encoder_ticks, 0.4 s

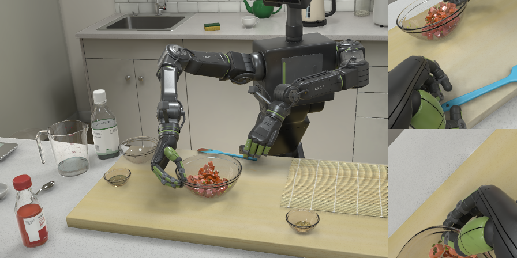R joints -44 120 19 68 -67 22 -78, 628 -578 97, 77 42 -49, 24 -89 -40, 1, tips 15 37 124, 21 54 125, 4 52 126, -13 51 122, -28 50 110. L joints 95 -21 -93 54 86 -46 44, 461 -329 45, -18 -29 -94, -75 66 -6, 13, tips 18 -27 107, 18 -67 108, 6 -44 74, -10 -40 66, -21 -39 60. Torso joints 419. Camera 1818 -751 779, -90 17 -41, 21 97 -7
1547,3410,2264,2820,1289,2301,1157,1,15,37,124,21,54,125,4,52,126,-13,51,122,-28,50,110,3134,1811,994,2664,3029,1525,2549,13,18,-27,107,18,-67,108,6,-44,74,-10,-40,66,-21,-39,60,419

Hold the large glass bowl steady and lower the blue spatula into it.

1548,3410,2264,2820,1289,2301,1157,0,15,43,123,20,52,124,4,49,125,-13,51,122,-28,50,110,3116,1813,980,2669,3015,1541,2556,13,17,-28,106,18,-67,108,6,-44,73,-10,-40,65,-21,-39,60,419
